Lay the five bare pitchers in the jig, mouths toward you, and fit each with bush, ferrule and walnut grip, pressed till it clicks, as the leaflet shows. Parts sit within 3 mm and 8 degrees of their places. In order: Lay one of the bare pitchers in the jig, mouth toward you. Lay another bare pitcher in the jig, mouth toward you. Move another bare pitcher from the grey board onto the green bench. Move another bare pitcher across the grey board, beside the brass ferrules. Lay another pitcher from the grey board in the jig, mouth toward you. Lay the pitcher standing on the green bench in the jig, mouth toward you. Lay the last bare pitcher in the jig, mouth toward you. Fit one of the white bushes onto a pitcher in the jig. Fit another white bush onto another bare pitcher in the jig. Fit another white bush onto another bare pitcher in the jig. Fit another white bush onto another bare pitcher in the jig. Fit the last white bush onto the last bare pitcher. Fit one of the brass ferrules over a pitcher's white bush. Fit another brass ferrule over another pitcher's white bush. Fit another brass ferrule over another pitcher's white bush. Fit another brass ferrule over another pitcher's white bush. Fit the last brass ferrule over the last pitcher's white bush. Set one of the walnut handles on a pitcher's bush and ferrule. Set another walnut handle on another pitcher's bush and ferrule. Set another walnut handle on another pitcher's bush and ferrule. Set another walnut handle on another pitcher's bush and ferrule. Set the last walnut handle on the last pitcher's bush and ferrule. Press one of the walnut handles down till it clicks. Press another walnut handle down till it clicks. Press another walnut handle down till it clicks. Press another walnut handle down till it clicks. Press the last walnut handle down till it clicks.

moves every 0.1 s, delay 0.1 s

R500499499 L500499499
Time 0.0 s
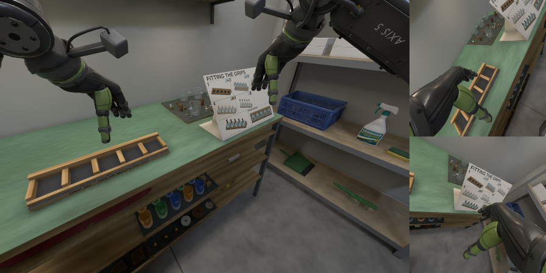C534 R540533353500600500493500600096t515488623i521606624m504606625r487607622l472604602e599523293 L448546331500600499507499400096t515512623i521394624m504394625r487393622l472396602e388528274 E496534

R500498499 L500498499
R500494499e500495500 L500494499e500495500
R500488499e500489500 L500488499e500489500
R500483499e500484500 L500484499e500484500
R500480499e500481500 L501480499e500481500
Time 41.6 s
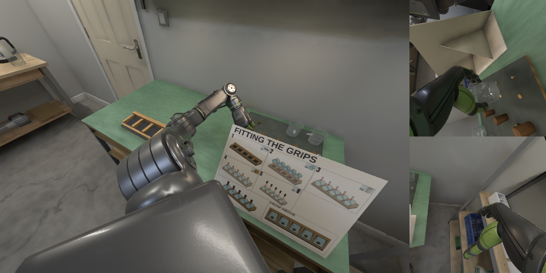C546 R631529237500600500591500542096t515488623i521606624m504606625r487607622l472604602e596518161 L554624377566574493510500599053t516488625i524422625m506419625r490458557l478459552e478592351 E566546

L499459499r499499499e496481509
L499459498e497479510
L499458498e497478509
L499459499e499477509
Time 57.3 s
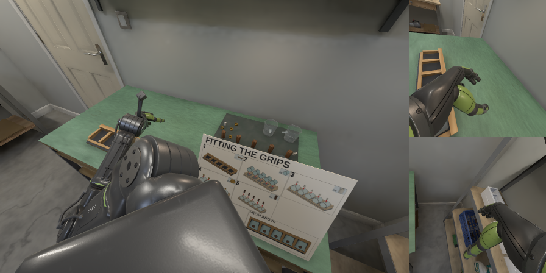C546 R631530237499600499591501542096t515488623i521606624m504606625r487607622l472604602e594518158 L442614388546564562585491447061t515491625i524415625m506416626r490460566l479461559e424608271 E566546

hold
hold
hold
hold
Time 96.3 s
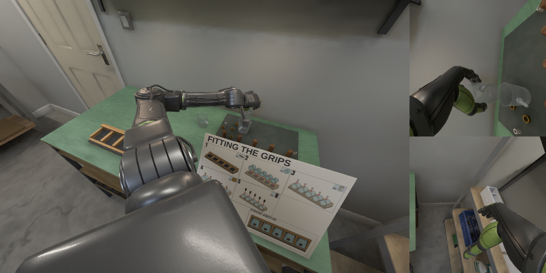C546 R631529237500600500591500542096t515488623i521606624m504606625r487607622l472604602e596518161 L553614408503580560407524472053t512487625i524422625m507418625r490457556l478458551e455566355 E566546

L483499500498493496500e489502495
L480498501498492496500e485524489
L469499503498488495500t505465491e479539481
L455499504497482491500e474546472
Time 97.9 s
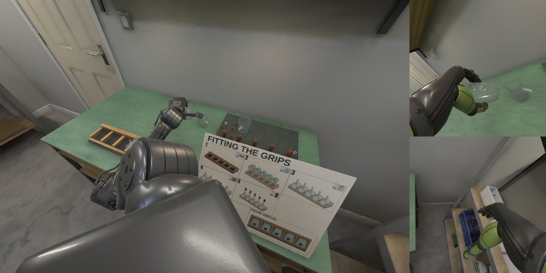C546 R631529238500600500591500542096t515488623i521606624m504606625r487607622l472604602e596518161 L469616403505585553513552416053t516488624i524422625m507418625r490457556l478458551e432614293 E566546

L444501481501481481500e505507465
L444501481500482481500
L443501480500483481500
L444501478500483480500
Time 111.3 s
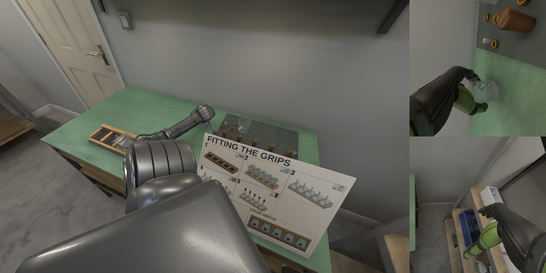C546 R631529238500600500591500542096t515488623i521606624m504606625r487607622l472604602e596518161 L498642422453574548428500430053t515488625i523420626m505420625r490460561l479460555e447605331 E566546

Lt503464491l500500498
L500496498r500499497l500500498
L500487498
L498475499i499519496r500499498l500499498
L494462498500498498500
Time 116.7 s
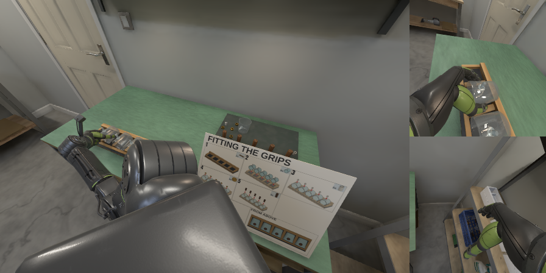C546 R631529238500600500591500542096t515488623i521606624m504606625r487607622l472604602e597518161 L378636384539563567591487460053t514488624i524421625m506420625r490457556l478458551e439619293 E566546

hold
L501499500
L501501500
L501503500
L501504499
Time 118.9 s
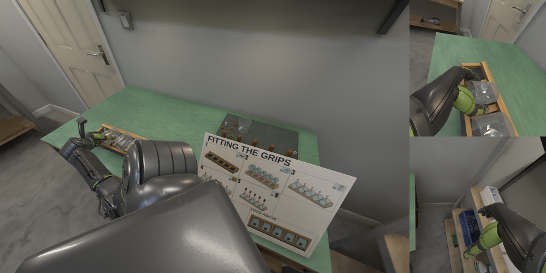C546 R631529238500600500591500542096t515488623i521606624m504606625r487607622l472604602e597518162 L377639384538563567591487460060t514493624i523418625m506418625r490457556l478458551e439619293 E566546

Lt501500500i500498500m500494500r500501504l500501503
Lt500498500r500502507l501502506
Lt500497500m500497500r500501504l501500503
Lr500499503l500499503
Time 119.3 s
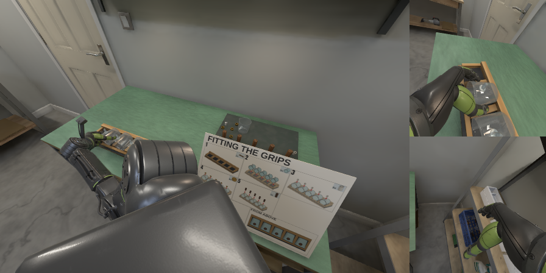C546 R631529238500600500591500542096t515488623i521606624m504606625r487607622l472604602e597518162 L377638384538563567591487460063t515492624i523415625m506414625r490459562l478460556e439619294 E566546

Lm500498500r500500502l500500502
hold
L501498500
L501497500t500493500i500506500m500505501r500501502l501501502
L500497500t500488500i500511500m500512500
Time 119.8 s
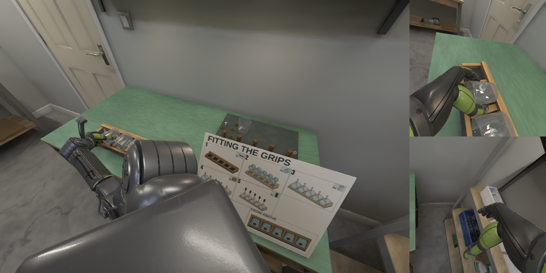C546 R631529238500600500591500542096t515488623i521606624m504606625r487607622l472604602e597518162 L377638384539563567591487460060t515490624i523417625m506413625r490459565l478461559e439619293 E566546

L500497500m500512500
Lt501493500i500501500m500501500
Lt502478497i499505499m500505498r500500497l500500498
Lt503465493i499512498m500512497l501500497
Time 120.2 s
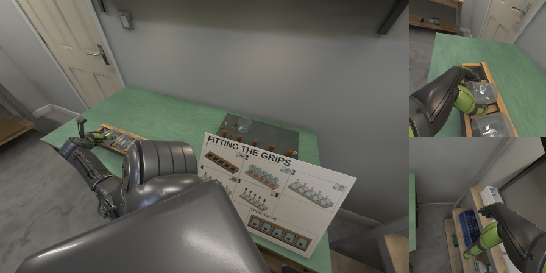C546 R631529238500600500591500542096t515488623i521606624m504606625r487607622l472604602e597518162 L377638384539563567591487460056t515488625i524419626m506416626r490460565l479461560e439619293 E566546

Lt503464491i499517497m499516496r500500497
Lt503465491i499520497m499519496r500500497l501499497
Lr500500497
Lr500500497l500500498
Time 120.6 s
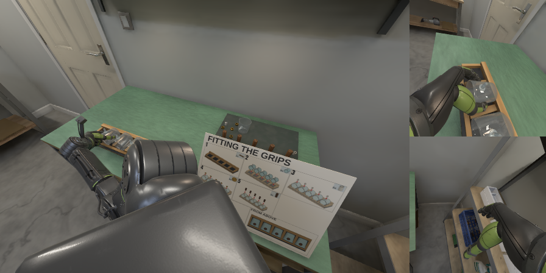C546 R631529238500600500591500542096t515488623i521606624m504606625r487607622l472604602e597518162 L377638385539563567591487460054t515486624i524419625m506416625r490460561l479460555e439619293 E566546

Lt503465491i498519497r500499497l500500498
L501498499
L501492499r500499497l500499498
L501487499
L500485500
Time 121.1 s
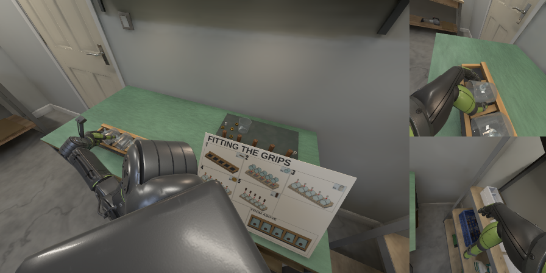C546 R631529238500600500591500542096t515488623i521606624m504606625r487607622l472604602e597518162 L377636384538563567591487460054t515486625i524419625m506416625r490459558l478460553e438618293 E566546

L500488500r500499499l500499498
L501491499
L501495499
L501497499r500499499l500499500
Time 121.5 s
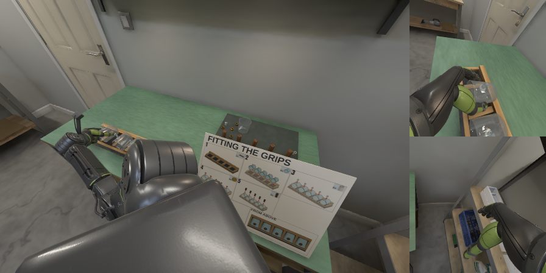C546 R631529238500600500591500542096t515488623i521606624m504606625r487607622l472604602e597518162 L377632384538563567591487460054t515486625i524419625m506416625r490458557l478459551e437618293 E566546

hold
hold
hold
hold
L501500499502499499500
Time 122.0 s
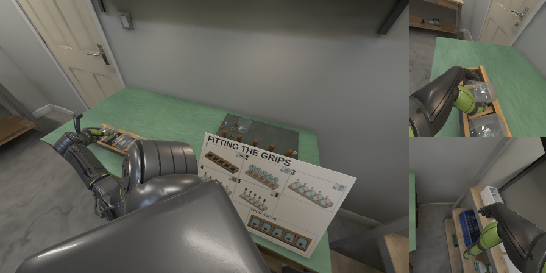C546 R631529238500600500591500542096t515488623i521606624m504606625r487607622l472604602e597518162 L377632384539563567591487460054t515486625i524419625m506416625r490457556l478458551e437618293 E566546

L501501498505498497500
L502501498506497495500
L502501498507496494500
L502501498507497495500
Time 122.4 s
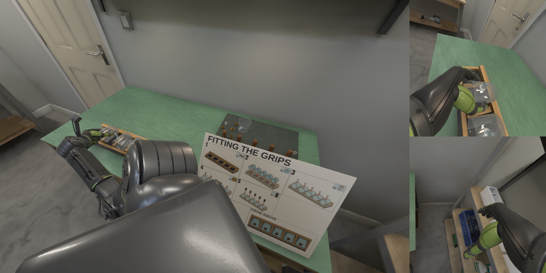C546 R631529238500600500591500542096t515488623i521606624m504606625r487607622l472604602e597518162 L378633384539554574592484463054t515486625i524419625m506416625r490457556l478458551e440620293 E566546

L502502498505498496500
L502504500
L501505501501499499500
L501503501
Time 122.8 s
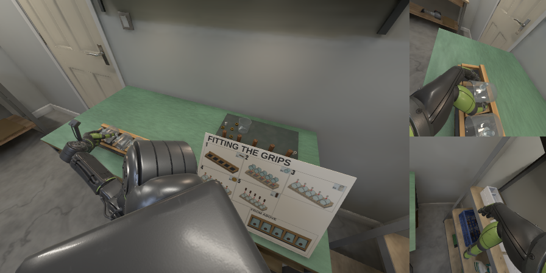C546 R631529238500600500591500542096t515488623i521606624m504606625r487607622l472604602e597518162 L378635384540549577592482464054t515486625i524419625m506416625r490457556l478458551e442621293 E566546

hold
hold
hold
L501499500
L501501500
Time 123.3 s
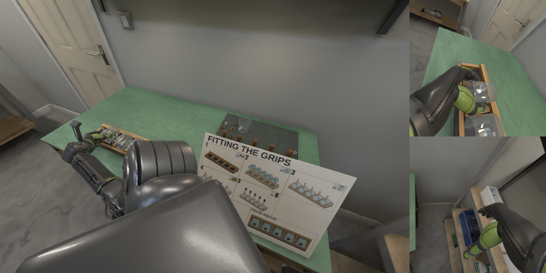C546 R631529238500600500591500542096t515488623i521606624m504606625r487607622l472604602e597518162 L378635385540549577592482464054t515486625i524419625m506416625r490457556l478458551e443621293 E566546

L501503499
L501504499
L501503499e503501503
L500503499
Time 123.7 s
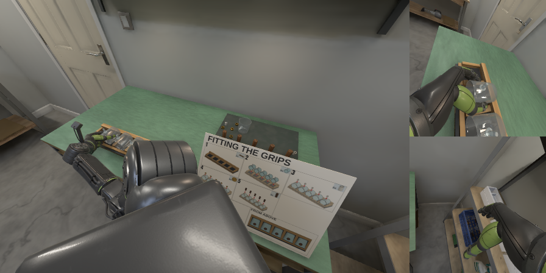C546 R631529238500600500591500542096t515488623i521606624m504606625r487607622l472604602e597518162 L378637384540549577592482464054t515486625i524419625m506416625r490457556l478458551e443621294 E566546

L500502499
hold
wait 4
L500498500
L499497500
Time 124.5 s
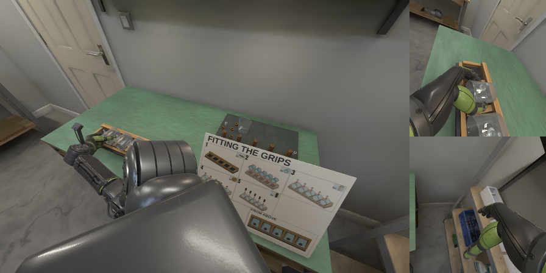C546 R631529238500600500591500542096t515488623i521606624m504606625r487607622l472604602e597518161 L378638384540549577592482464054t515486625i524419625m506416625r490457556l478458551e443621294 E566546

hold
L500499500t503473494i498514498m501514497
Lt501491499i499505499m500505499
Lt500501500i500499500m500499500
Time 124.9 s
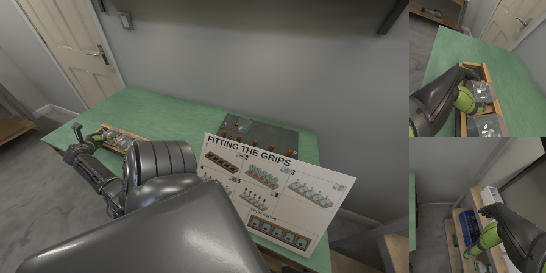C546 R631529238500600500591500542096t515488623i521606624m504606625r487607622l472604602e597518162 L378638384540549577592482464054t515487624i524419625m506416625r490457556l478458551e443621294 E566546

Lt500503500i500497500m499497500
Lt500503500i500495500m500495500
Li500497500
Lt500502500i500499500
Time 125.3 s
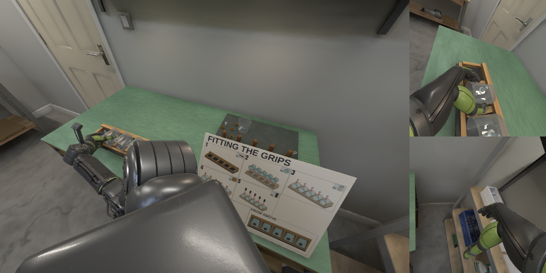C546 R631529238500600500591500542096t515488623i521606624m504606625r487607622l472604602e597518162 L378638385540549577592482464062t515490624i524415625m506412625r490457556l478458551e443621294 E566546

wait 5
L501500500m499500500
hold
hold
L501490500
L500479500m499500501
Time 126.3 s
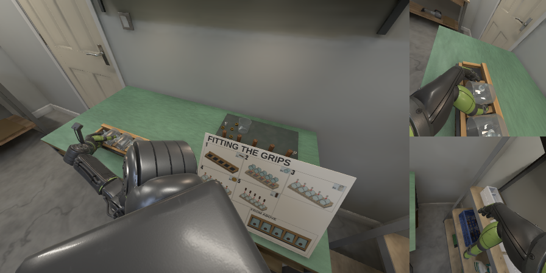C546 R631529238500600500591500542096t515488623i521606624m504606625r487607622l472604602e597518162 L378638385540549577592482464064t515492624i524415625m506411625r490457556l478458551e443621294 E566546

L500471499t500502500m500502500r500502502l500501501
L501466499500501501500t500509500i500492500m501496500r500502506l501502505
L505457501501503502500t500509500i500491500m501494500r500500505l500501503
L511450505503506504500r500501503l501501505
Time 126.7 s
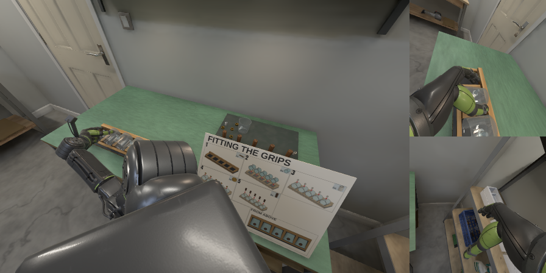C546 R631529238500600500591500542096t515488623i521606624m504606625r487607622l472604602e597518162 L378625385540550577592483463072t515497625i524411626m506409626r490459560l478460554e439619294 E566546

L524460510505511509500i500497500r500500502l501501504
L536474515506517514500r500500502e504502504
L542481518507520516500r500500502l500501502
L544483518508521516500r500500502
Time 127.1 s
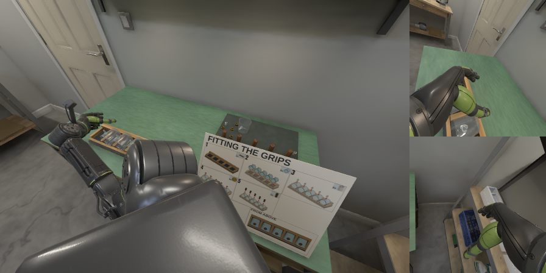C546 R631529238500600500591500542096t515488623i521606624m504606625r487607622l472604602e597518162 L390610390547551572584500445081t515501624i524406626m506405626r490459563l479461558e440619295 E566546

L544484516509521517500r500500502l500500501
L544485515509520518500r500500502
L544486513509519518500
L545487511509518518500
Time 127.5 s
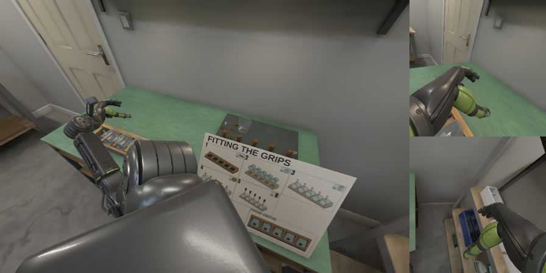C546 R631529238500600500591500542096t515488623i521606624m504606625r487607622l472604602e597518161 L410604397553557563559528424081t515501624i524406626m506405626r490459565l479461559e441620296 E566546

L545489510509518518500
L545490509509518519500e505502508
L545491508509518519500
L546492506509517519500
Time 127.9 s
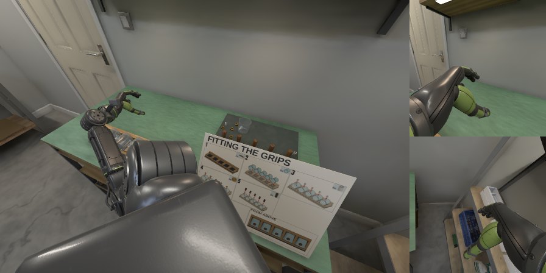C546 R631529238500600500591500542096t515488623i521606624m504606625r487607622l472604602e597518161 L430600401552565556525551418081t515501624i524406626m506405626r490459566l479461559e443620299 E566546

L546494505510517519500
L547495504510517519500
L547496503510517519500
L547497502511517519500
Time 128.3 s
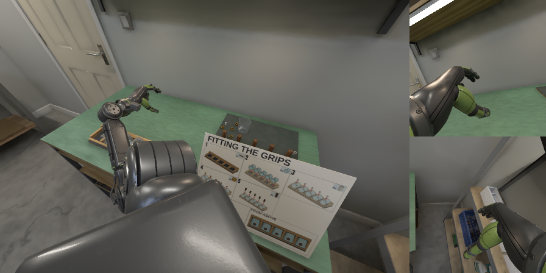C546 R631529238500600500591500542096t515488623i521606624m504606625r487607622l472604602e596518161 L450598404546571553487564425081t515501624i524406626m506405626r490459566l479461559e444620301 E566546

L548499501511517519500
L549501500510517519500
L549502500510517518500
L549503499511517518500
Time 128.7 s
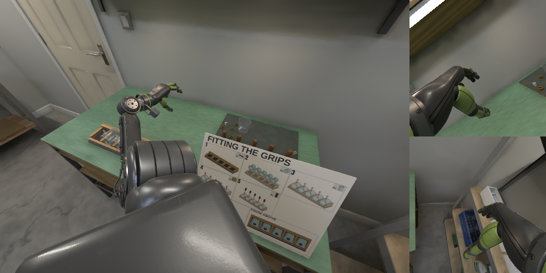C546 R631529238500600500591500542096t515488623i521606624m504606625r487607622l472604602e596518161 L471599404537576554450565443081t515501624i524406626m506405626r490459566l479461559e444619305 E566546

L549505499511517518500
L550506499510518518500
L551508498510518518500
L551510498510519517500e506493520
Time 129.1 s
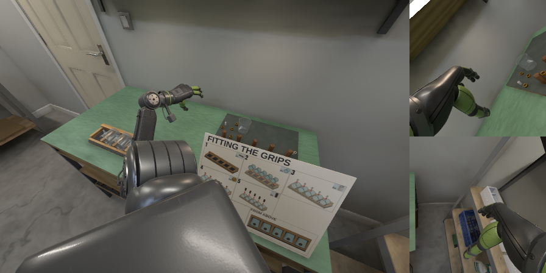C546 R631529238500600500591500542096t515488623i521606624m504606625r487607622l472604602e596518161 L493602405531576557421554471081t515501624i524406626m506405626r490459566l479461559e444617312 E566546

L552512498510520516500
L553514499510520515500
L553517499510520515500
L553518499509521514500
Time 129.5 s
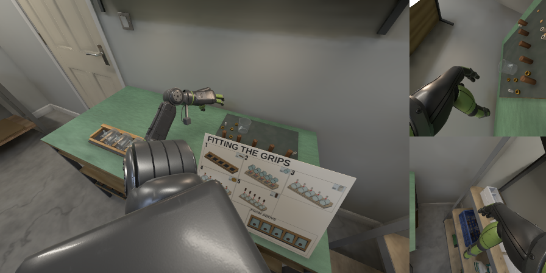C546 R631529238500600500591500542096t515488623i521606624m504606625r487607622l472604602e596518161 L516609405529575559406533504081t515501624i524406626m506405626r490459566l479461559e448612323 E566546

L553519500508522513500
L552520501508522512500
L547519501507520510500
L540517501505517508500
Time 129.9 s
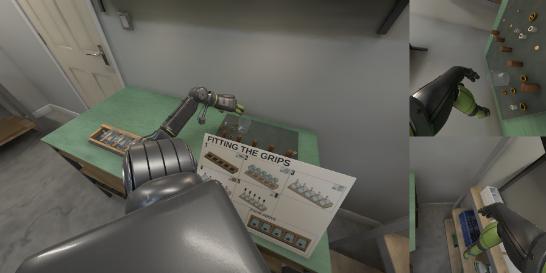C546 R631529238500600499591500542096t515488623i521606624m504606625r487607622l472604602e596518161 L539619405533574558408511538081t515501624i524406626m506405626r490459566l479461559e457605337 E566546

L532515501504514506500
L525513500503511504500
L514511499502507502500
L505509499
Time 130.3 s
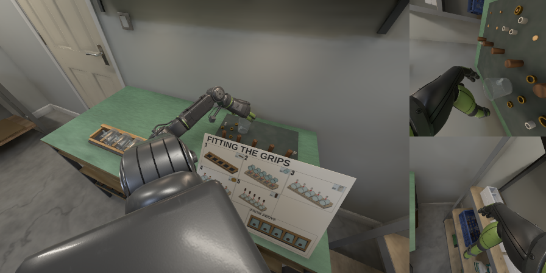C546 R631529238500600499591500542096t515488623i521606624m504606625r487607622l472604602e596518161 L553627406537574555417500556081t515501624i524406626m506405626r490459566l479461559e466602343 E566546

L501507498
L500503499500500500500
L500500499
hold
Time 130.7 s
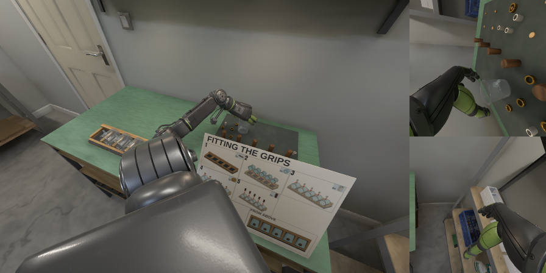C546 R631529238500600500591500542096t515488623i521606624m504606625r487607622l472604602e596518161 L553630406538574555418500557081t515501624i524406626m506405626r490459566l479461559e467603342 E566546

hold
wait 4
L498498498
hold
hold
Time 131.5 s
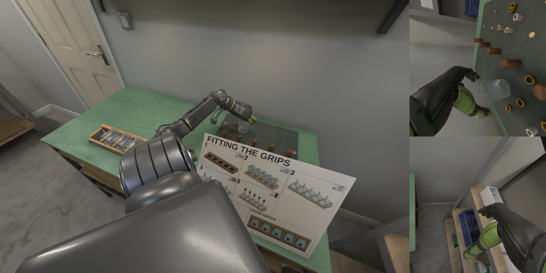C546 R631529238500600500591500542096t515488623i521606624m504606625r487607622l472604602e596518161 L553629406538574555418500557081t515501624i524406626m506405626r490459566l479461559e466603342 E566546

hold
L499505498
L499512497
L499516497
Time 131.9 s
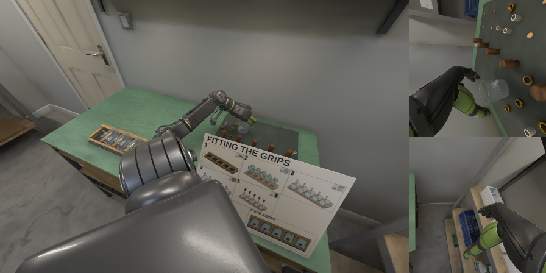C546 R631529238500600500591500542096t515488623i521606624m504606625r487607622l472604602e596518161 L553632405538574555418500557081t515501624i524406626m506405626r490459566l479461559e466604341 E566546

L500516498
L500513498
L500508498
L499503499
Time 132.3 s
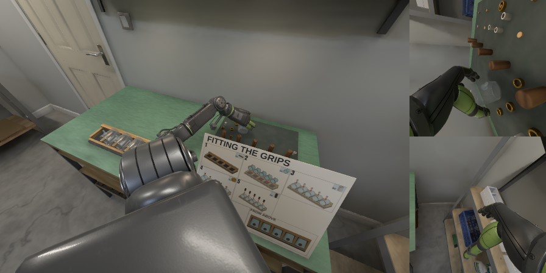C546 R631529238500600500591500542096t515488623i521606624m504606625r487607622l472604602e596518161 L553638405538574555418500557081t515501624i524406626m506405626r490459566l479461559e467606340 E566546

L499500499
hold
Lt500495500i500505500m500505500
Lt500488500i500511500m500511500
Li500511500m500511500
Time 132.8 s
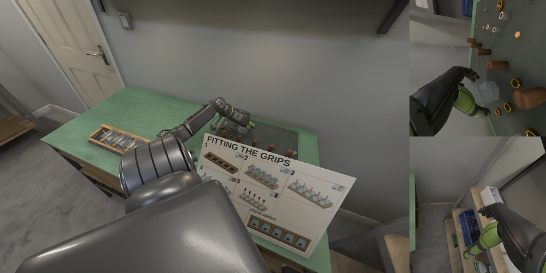C546 R631529238500600500591500542096t515488623i521606624m504606625r487607622l472604602e596518161 L553639405538574555418500557075t515499625i524409626m506408626r490459566l479461559e467606340 E566546

Lt500489500i500511500m500512500
Lt500490500i500511500m500501500
Lt500502500i500505500m500498499
Lt501495500i500501500m500505499
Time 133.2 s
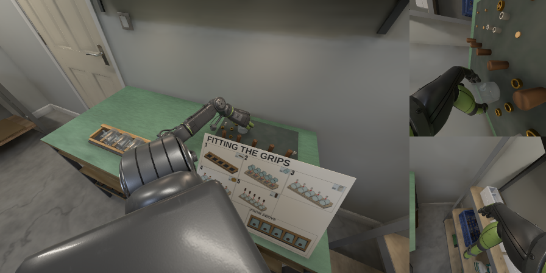C546 R631529238500600500591500542096t515488623i521606624m504606625r487607622l472604602e596518161 L553639405538574555418500557056t514489625i524420626m506416626r490459566l479461559e467606340 E566546

Lt502481498i499508499m500512498r500500498l500500498
Lt503467493i498514497m500517496r500500497l501500497
Lt503465492i498516497m500517496
Lt503464491i498518497m500520495r500500497l501499497
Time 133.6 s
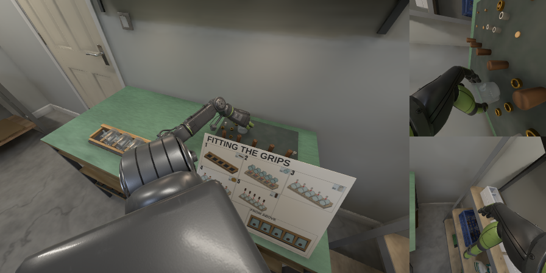C546 R631529238500600500591500542096t515488623i521606624m504606625r487607622l472604602e596518161 L553639405538574555418500557053t515487624i524422625m506418625r490459563l479461557e467606340 E566546

Lt502465491r500500497
Ll500500498
Lr500500497l500500498
hold
L499497499r499499497l500499498
L499488499
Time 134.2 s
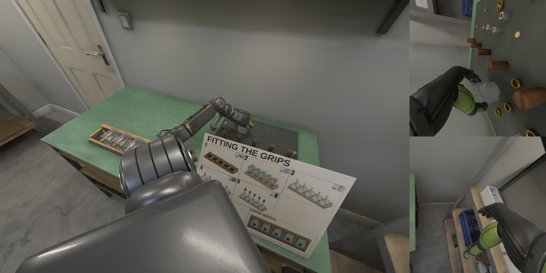C546 R631529238500600500591500542096t515488623i521606624m504606625r487607622l472604602e596518161 L553639405538574555418500557052t515487625i524422626m506418625r491460559l479460553e467606340 E566546

L498476499500499500500
L492466500498496499500r500499499l500499499
L482463502495492498500
L466474507492486497500
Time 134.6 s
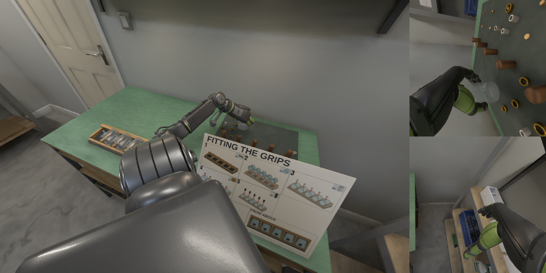C546 R631529238500600499591500542096t515488623i521606624m504606625r487607622l472604602e596518161 L550628406536575555415502553052t515487625i524422626m506418625r490458557l478459552e462602341 E566546

L452490510488480496500r500499499l500500499
L446497511486477496500e477508483
L446498511486476495500e480508482
L446498510487476495500e481507482
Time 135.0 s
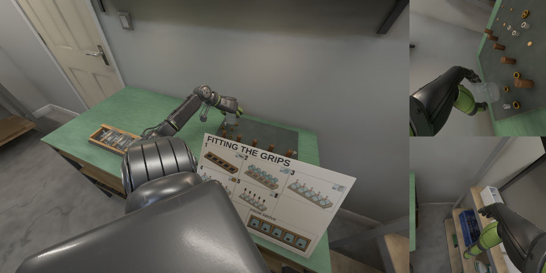C546 R631529238500600500591500542096t515488623i521606624m504606625r487607622l472604602e596518161 L530624410525583550404515524052t515487625i524422626m506418625r490457556l478458551e452604335 E566546

L446497509487476495500
L446498508487476494500
L446498507488476493500
L445499505488476493500
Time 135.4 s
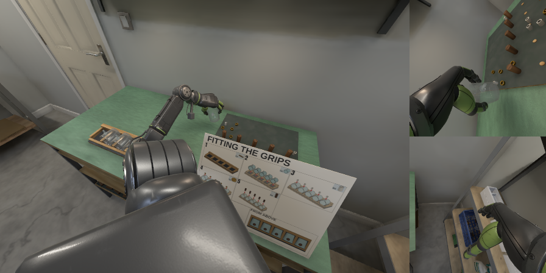C546 R631529238500600500591500542096t515488623i521606624m504606625r487607622l472604602e596518161 L506623414517590540404525484052t515487625i524422626m506418625r490457556l478459551e445607327 E566546

L445498504488476493500
L445498503488476493500
L446498502489476492500
L446499501490475491500
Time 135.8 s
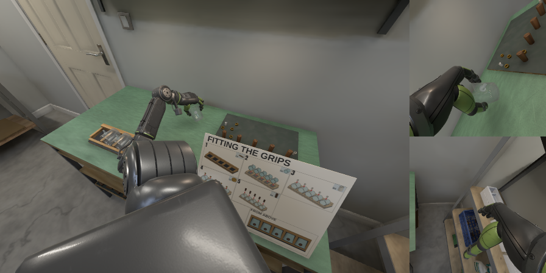C546 R631529238500600500591500542096t515488623i521606624m504606625r487607622l472604602e596518161 L482623416515594529421529447052t515487625i524422626m506418625r490457556l478459551e440608321 E566546

L446499499490476491500
L445499498490476490500
L445498497491476490500
L446498495492476490500
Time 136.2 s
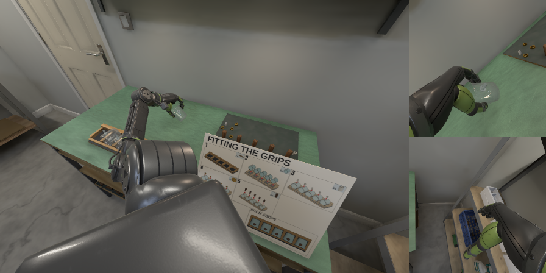C546 R631529238500600500591500542096t515488623i521606624m504606625r487607622l472604602e596518161 L458622415520595522451529418052t515487625i524422626m506418625r490457556l478459551e437609316 E566546

L446498494493476489500
L446499493494476489500
L446499491494475489500
L446498490495475489500
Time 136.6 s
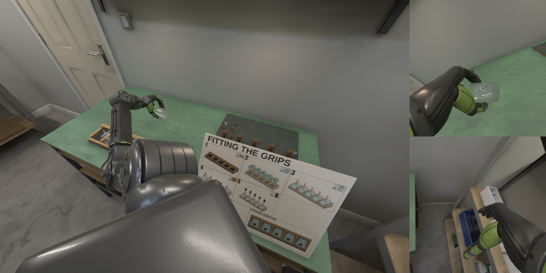C546 R631529238500600500591500542096t515488623i521606624m504606625r487607622l472604602e597518161 L434622413529593521489525404052t515487625i524422626m506418625r490457556l478459551e434609311 E566546

L446499489496476488500
L447499487497476488500
L447498485498476488500
L447498484498476488500
